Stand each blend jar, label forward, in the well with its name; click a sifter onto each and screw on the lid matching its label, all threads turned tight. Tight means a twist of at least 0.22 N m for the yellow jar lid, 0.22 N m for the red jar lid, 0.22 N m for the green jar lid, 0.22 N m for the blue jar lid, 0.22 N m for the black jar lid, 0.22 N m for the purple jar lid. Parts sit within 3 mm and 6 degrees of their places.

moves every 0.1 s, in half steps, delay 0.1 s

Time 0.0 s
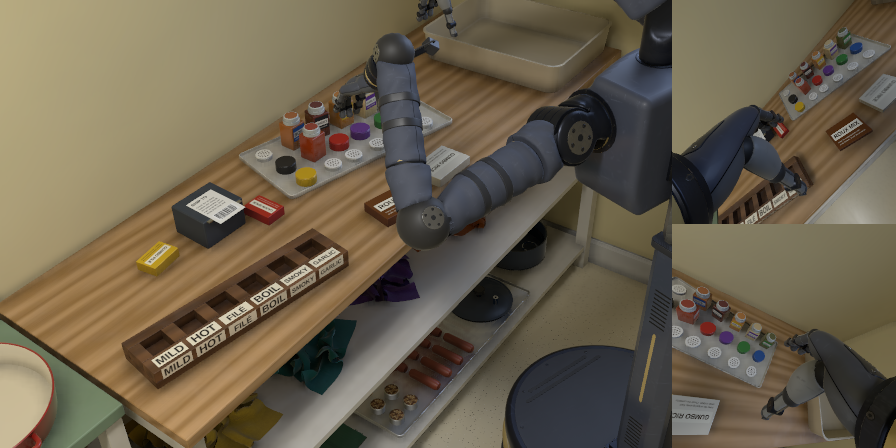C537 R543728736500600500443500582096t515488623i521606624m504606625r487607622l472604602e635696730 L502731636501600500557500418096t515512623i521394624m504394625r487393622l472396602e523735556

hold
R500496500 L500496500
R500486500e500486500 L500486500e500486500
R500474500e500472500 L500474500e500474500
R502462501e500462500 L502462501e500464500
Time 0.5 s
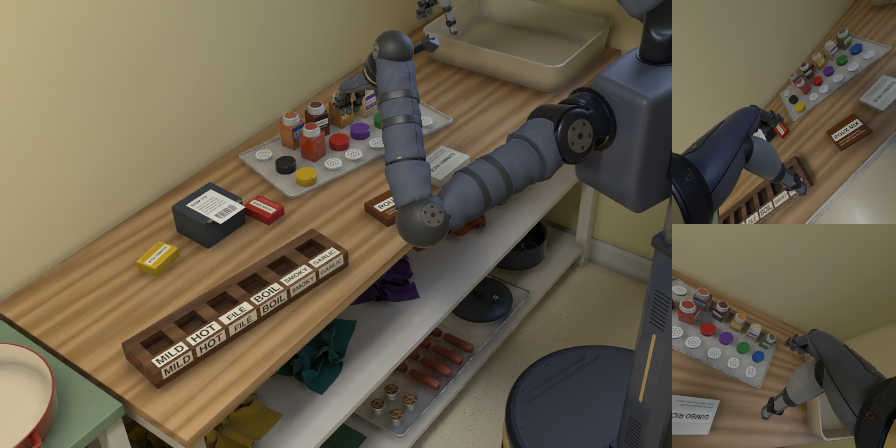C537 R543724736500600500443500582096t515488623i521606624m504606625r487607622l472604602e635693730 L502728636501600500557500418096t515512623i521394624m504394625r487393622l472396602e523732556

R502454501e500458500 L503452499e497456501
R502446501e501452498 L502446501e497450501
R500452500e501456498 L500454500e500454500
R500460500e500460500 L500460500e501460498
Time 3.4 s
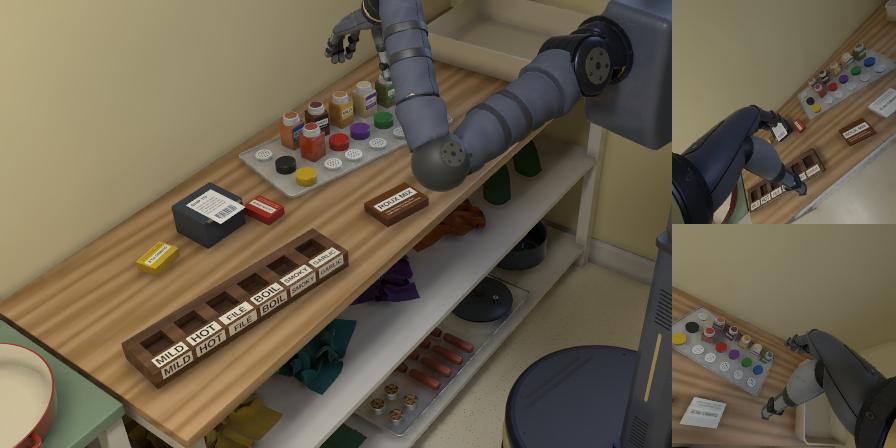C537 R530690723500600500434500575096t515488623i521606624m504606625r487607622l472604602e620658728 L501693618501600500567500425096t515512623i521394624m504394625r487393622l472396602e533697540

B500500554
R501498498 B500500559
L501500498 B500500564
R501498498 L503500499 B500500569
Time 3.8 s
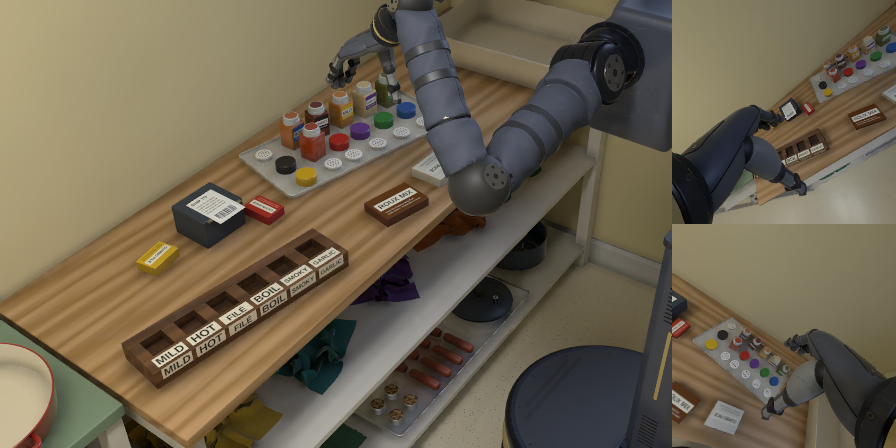C537 R514690701500600500422500562096t515488623i521606624m504606625r487607622l472604602e602658721 L504693594501600500578500438096t515512623i521394624m504394625r487393622l472396602e550697521

L503500499 B500500572
B500500575
B500500578
B500500580
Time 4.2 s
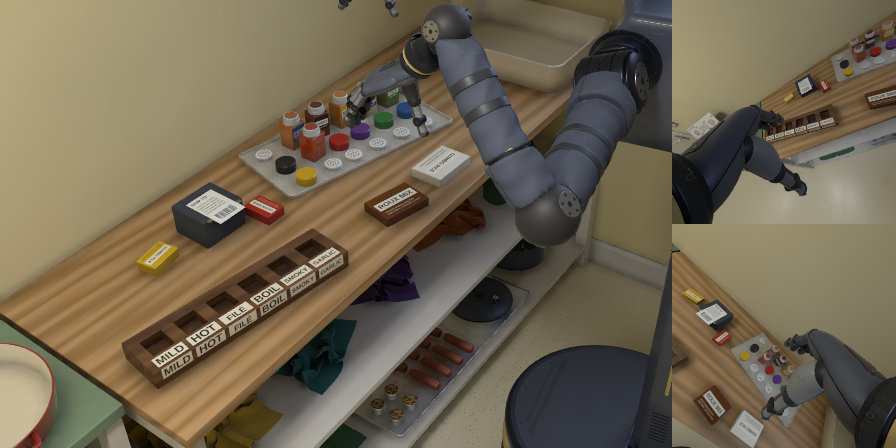C537 R500689670500600500410500543096t515488623i521606624m504606625r487607622l472604602e580658709 L514693563501600500590500457096t515512623i521394624m504394625r487393622l472396602e575697502

B500500582
B500500583
B500500583
B500500583
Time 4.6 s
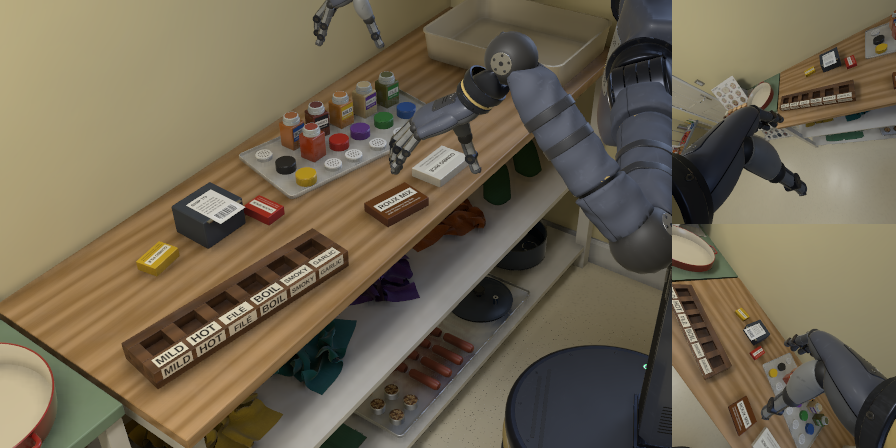C537 R492689632500600500402500519096t515488623i521606624m504606625r487607622l472604602e560658689 L533693531501600500598500481096t515512623i521394624m504394625r487393622l472396602e608698488

R502500501 L502498501 B500500583
B500500581
B500500579
B500500577
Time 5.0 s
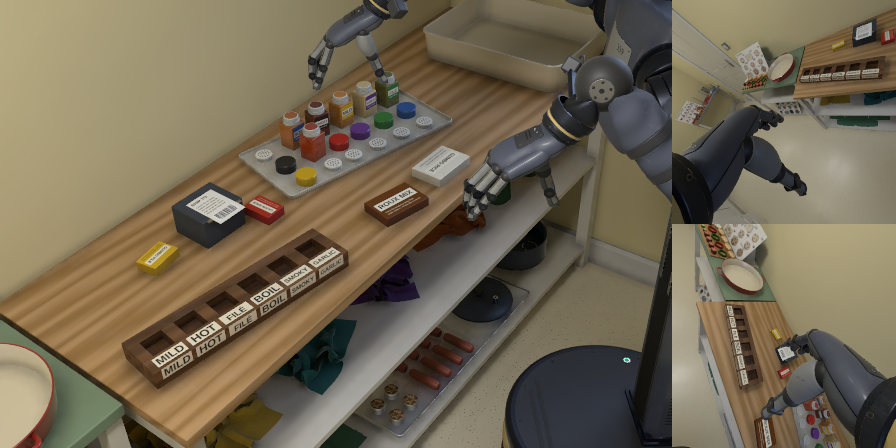C537 R495690593500600500400500494096t515488623i521606624m504606625r487607622l472604602e546658666 L559693506500600500600500506096t515512623i521394624m504394625r487393622l472396602e642698483

B500500574
B500500570
B500500566
L499500502 B500500561
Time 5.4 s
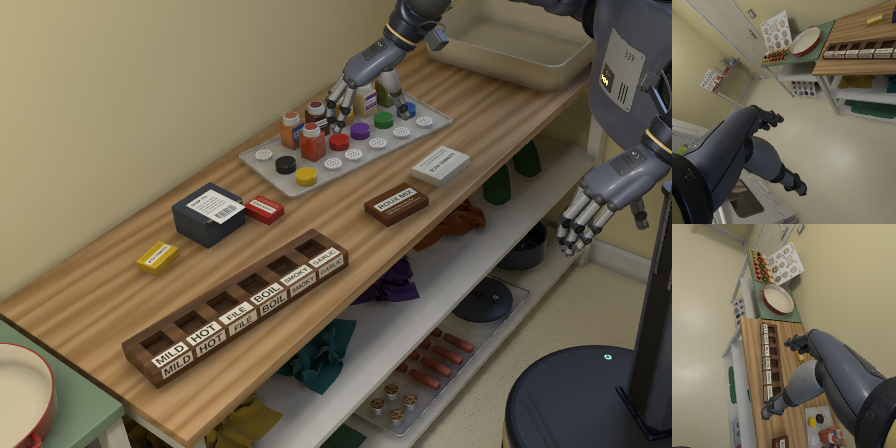C537 R505690560500600500404500472096t515488623i521606624m504606625r487607622l472604602e539658644 L587693490500600501596500528096t515512623i521394624m504394625r487393622l472396602e672698485

B500500556
B500500551
B500500546
R499498504 B500500540
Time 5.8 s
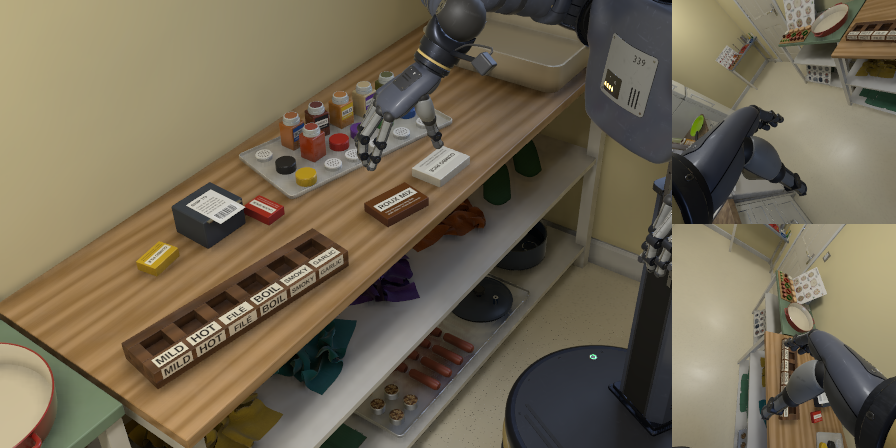C537 R517689538500600500410500457096t515488623i521606624m504606625r487607622l472604602e537658626 L610693482500600501590500544096t515512623i521394624m504394625r487393622l472396602e694698491

L497498501 B500500533
B500500526
R497500501 L497500503 B500500520
B500500513
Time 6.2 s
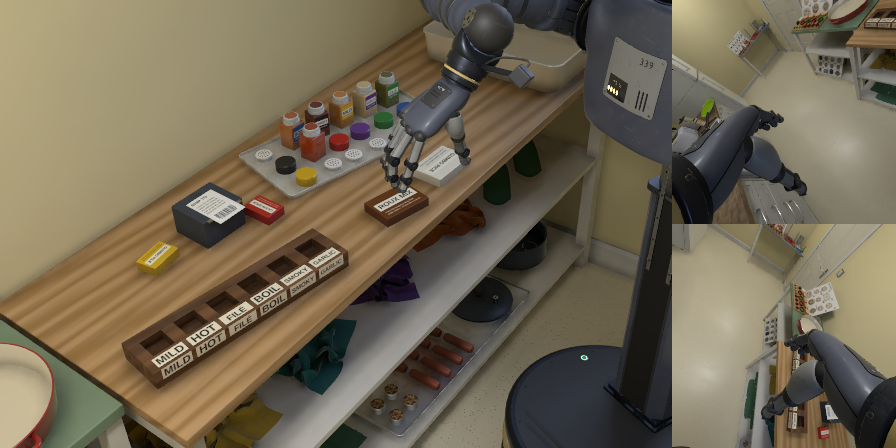C537 R526689526500600500414500448096t515488623i521606624m504606625r487607622l472604602e537658617 L623693479500600501585500552096t515512623i521394624m504394625r487393622l472396602e705697496

R497500503 L497500501 B500500506
hold
hold
hold
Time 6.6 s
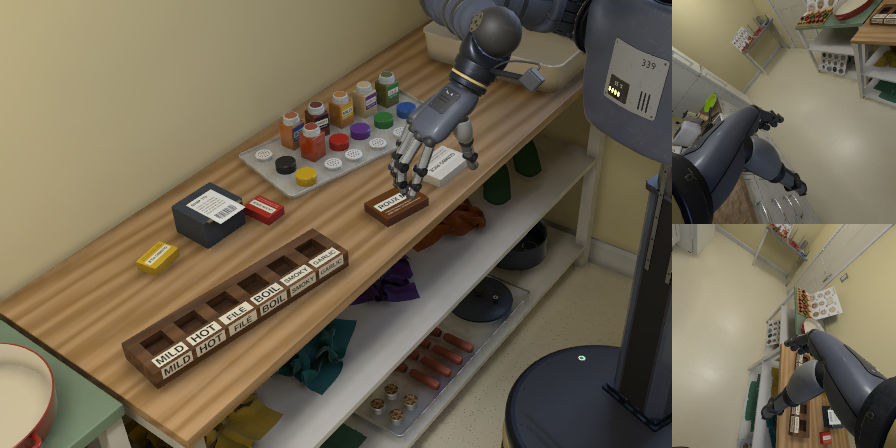C537 R527689524500600500415500447096t515488623i521606624m504606625r487607622l472604602e537658616 L625693479500600501584500554096t515512623i521394624m504394625r487393622l472396602e706697496

hold
hold
B501500500
B507500500
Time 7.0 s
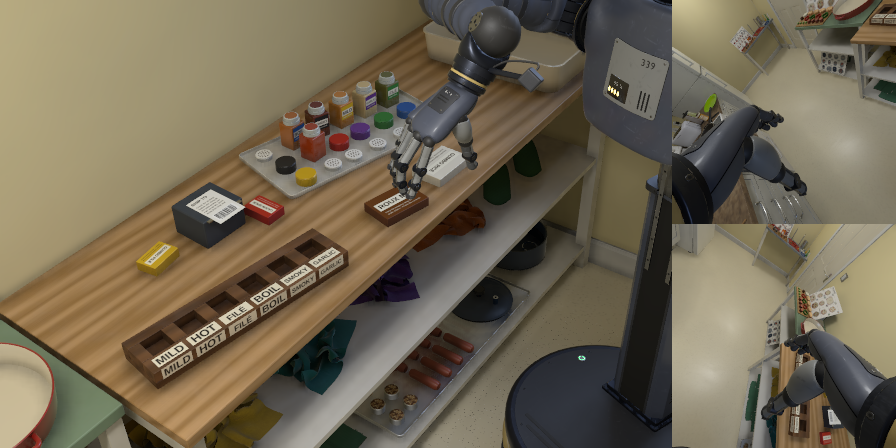C537 R527689524500600500415500447096t515488623i521606624m504606625r487607622l472604602e536658616 L625693479500600501584500554096t515512623i521394624m504394625r487393622l472396602e706697496

B516500500
B526500500
B536500500
B545500500
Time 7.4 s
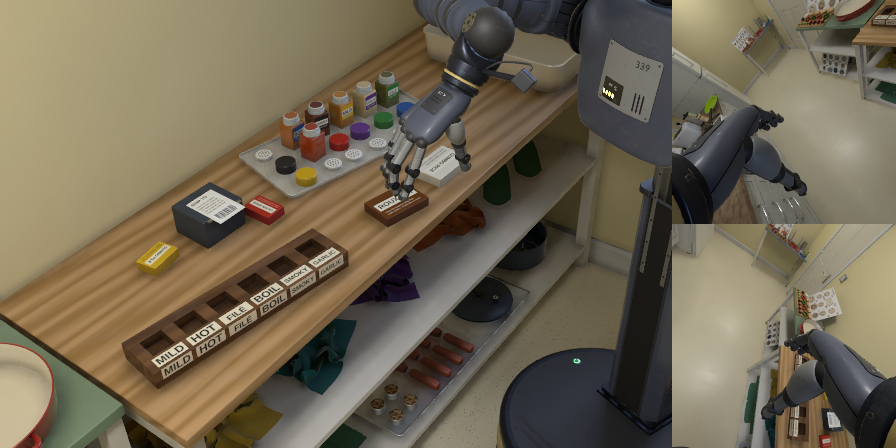C537 R523689522500600500415500447096t515488623i521606624m504606625r487607622l472604602e531658613 L621693476500600500584500554096t515512623i521394624m504394625r487393622l472396602e700697493

B552500499
B557500499
B562500499
B565500500
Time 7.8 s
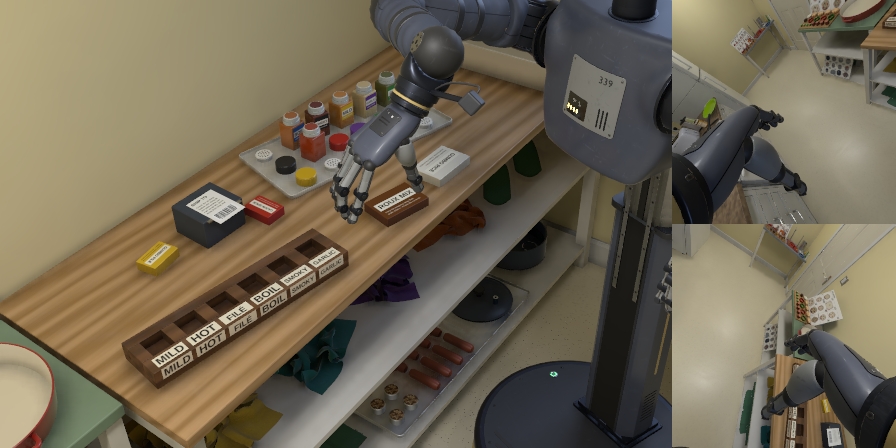C537 R500689508500600500415500447096t515488623i521606624m504606625r487607622l472604602e506658598 L598693462500600500584500554096t515512623i521394624m504394625r487393622l472396602e675697477

B567500500
B567500499
B565500499
B562500499
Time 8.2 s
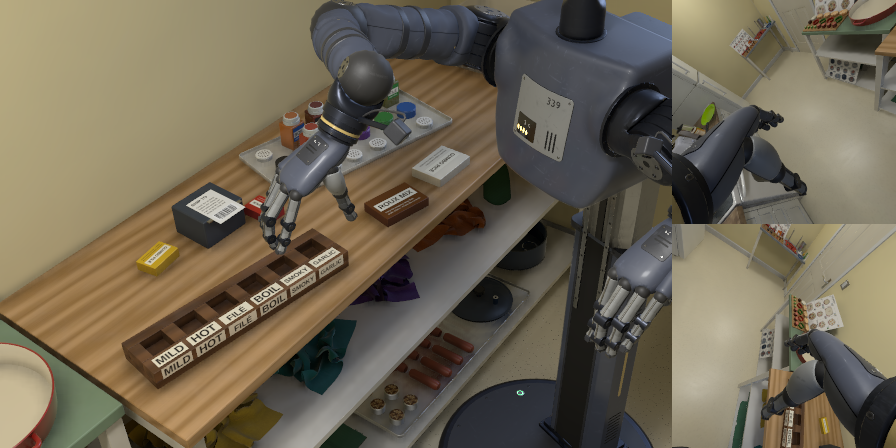C537 R475689492500600500415500447096t515488623i521606624m504606625r487607622l472604602e482658582 L572693446500600501585499553096t515512623i521394624m504394625r487393622l472396602e650697462

B557500500
B551500500
B544500500
B535500499
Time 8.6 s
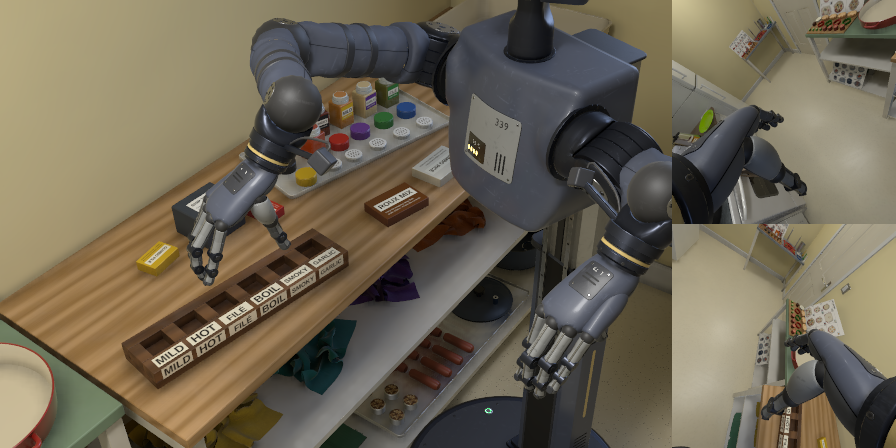C537 R454690479500600500415500447096t515488623i521606624m504606625r487607622l472604602e462658570 L551693433500600501585499553096t515512623i521394624m504394625r487393622l472396602e631697449

B526500499
B516500500
B507500500
hold
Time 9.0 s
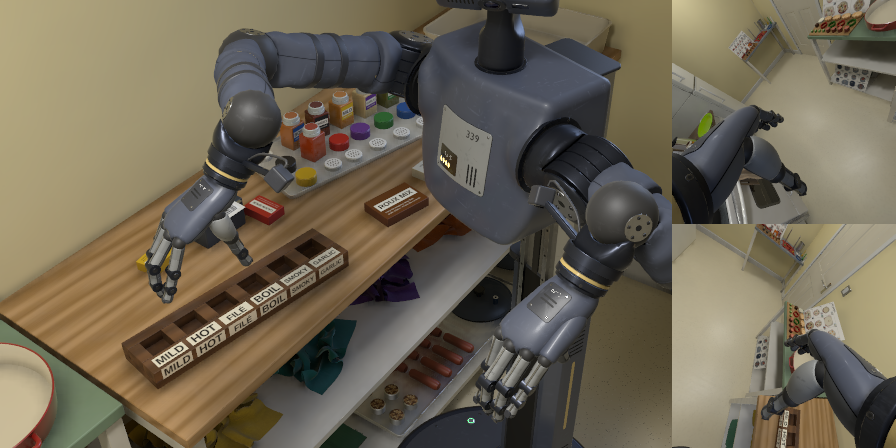C537 R445690474500600500415501447096t515488623i521606624m504606625r487607622l472604602e455658566 L542693428501600501585499553096t515512623i521394624m504394625r487393622l472396602e624697445

hold
hold
hold
hold
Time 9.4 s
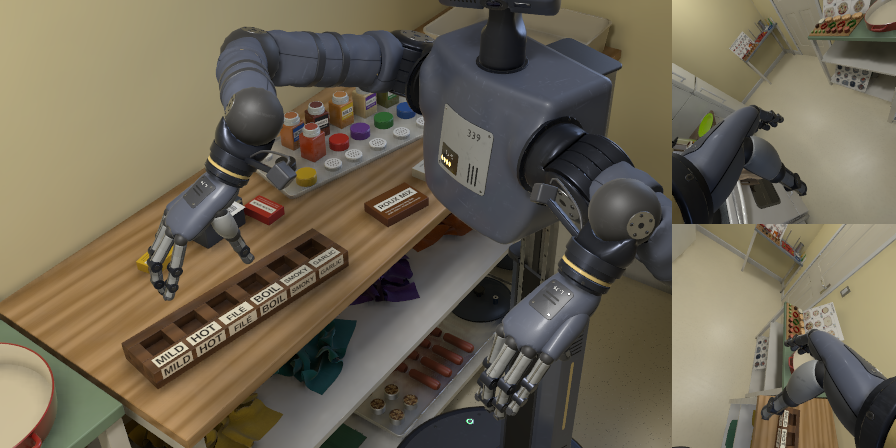C537 R446689474500600500415500447096t515488623i521606624m504606625r487607622l472604602e455658566 L544693428500600500585500553096t515512623i521394624m504394625r487393622l472396602e624697445

hold
R504502501499500497500
R511506499496498492500
R516514497495498488500
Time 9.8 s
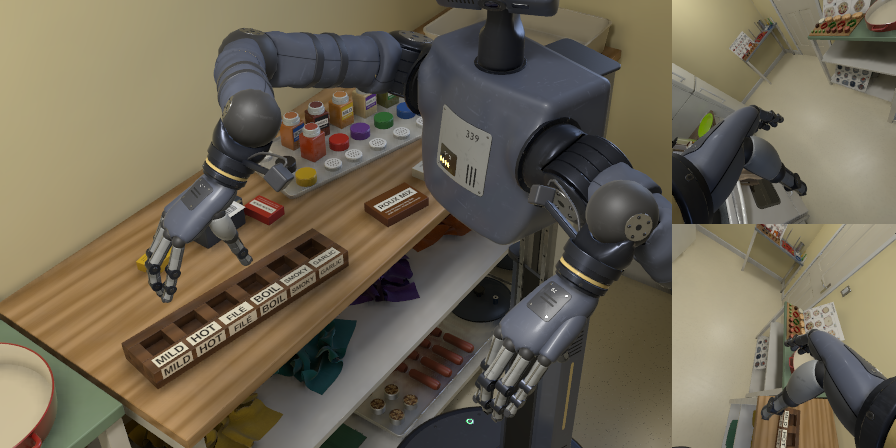C537 R446690474502600499415501447096t515488623i521606624m504606625r487607622l472604602e455659566 L543693428500600501585500553096t515512623i521394624m504394625r487393622l472396602e624697445

R519520493493498483500
R523522493491498476500
R530524492490498472500
R538526493487496467500
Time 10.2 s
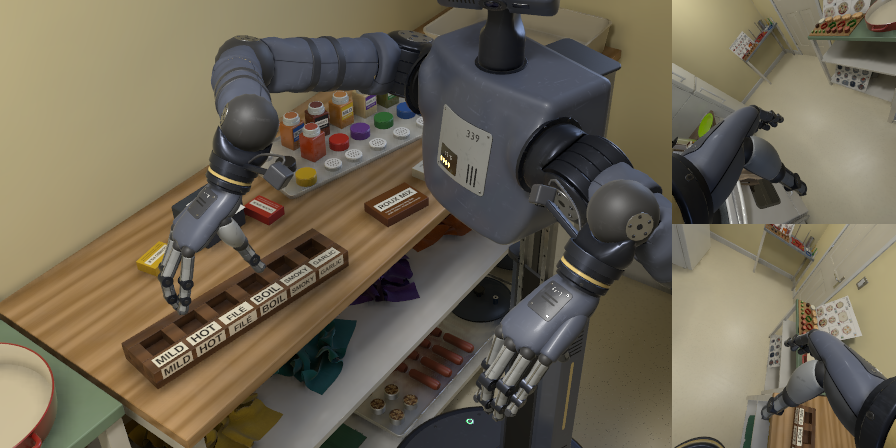C537 R451694472516598494417510445096t515488623i521606624m504606625r487607622l472604602e452664568 L543693428500600501585500553096t515512623i521394624m504394625r487393622l472396602e624697445

R544524493485498462500
R545520495485500455500
R547516496484500451500
R549512498481502446500
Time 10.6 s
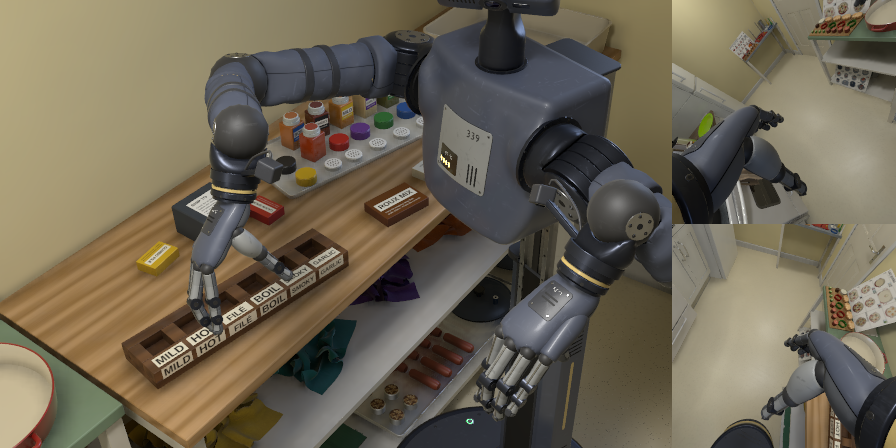C537 R462699470545588483424528442096t515488623i521606624m504606625r487607622l472604602e448674571 L543693428500600501585500553096t515512623i521394624m504394625r487393622l472396602e624697445

R547502502480504442500
R544492507480504437500
R538482512481506433500
R528472519482510430500
